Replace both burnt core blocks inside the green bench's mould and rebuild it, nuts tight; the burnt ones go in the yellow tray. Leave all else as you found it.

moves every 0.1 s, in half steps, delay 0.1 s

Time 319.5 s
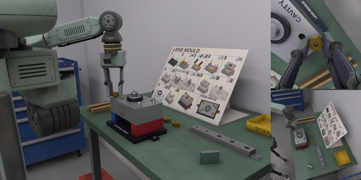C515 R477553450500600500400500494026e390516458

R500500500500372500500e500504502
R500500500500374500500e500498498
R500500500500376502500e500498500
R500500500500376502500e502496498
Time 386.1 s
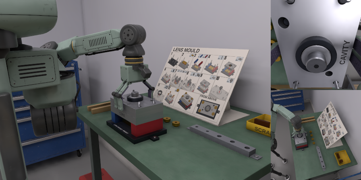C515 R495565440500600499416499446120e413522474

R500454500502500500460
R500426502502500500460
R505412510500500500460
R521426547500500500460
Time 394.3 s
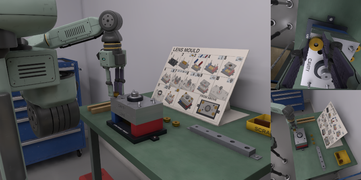C515 R477553450500600500585500553026e392520462

R502500500500622498500e502506504
R502500500498626500500e502504504
R502500500498626500500e500498500
R502500500498626500500e500502502
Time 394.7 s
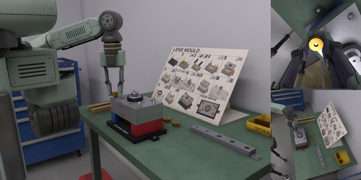C515 R477553450500600500595500468026e392521463

R502500500500626500500e500498498
R502500500498624498500e500502500
R502500498498624500500e500500500
R502500498500624500500e502500502
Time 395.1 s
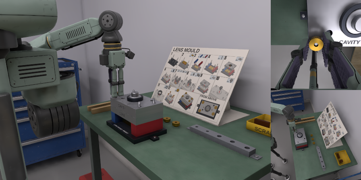C515 R477553450500600500534500406026e392521463

R502500498498624498500e500502500
R502500498498624500500e500502502
R502500498498626500500e500498500
R500500500498624500500e500502502
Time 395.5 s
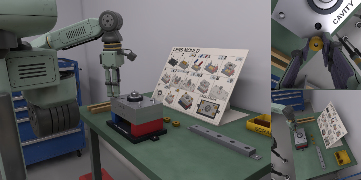C515 R477553450500600500448500415026e392521463

R500500500498624500500e498498498
R500500500498624500500e500502500
R500500500500624500500e500498498
R500500500500624500500e502500502
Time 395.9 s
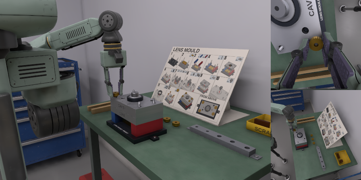C515 R477553450500600500401500488026e392521463

R500500500498622500500e500498500
R500500500500626500500e502502502
R500500500500624500500e500498498
R500500500500624500500e505510508
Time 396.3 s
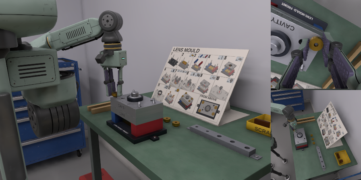C515 R477553450500600500428500569026e392521463

R500500500500624500500e511520515
R500500502500614500500e522540530
R502500502500574500500
R502500502500530500500
